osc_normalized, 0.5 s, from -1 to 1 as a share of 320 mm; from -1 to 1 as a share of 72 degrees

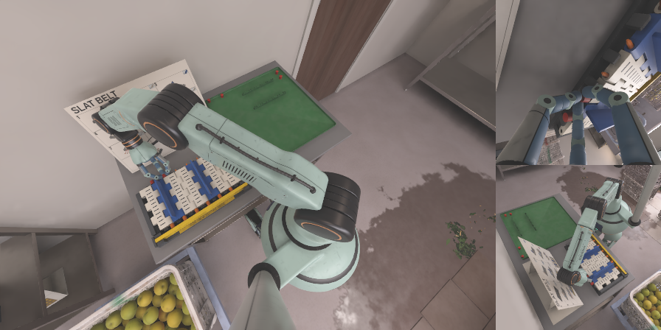R 406 345 836, -54 -3 -84, -84 -4 54, 5, tips 0 -3 144, 14 7 146, -12 6 146. Base. Head -34 68. Camera 21 178 1481, 32 -21 -92, -55 -83 0

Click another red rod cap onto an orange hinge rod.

[0.004, -0.002, 0.001, 0.000, 0.000, 0.000, 0.85, 0.000, -0.015, 0.000, 0.058, 0.020, 0.025, -0.060, 0.014, 0.026, 0.000, 0.000, 0.000, 0.000, 0.000]
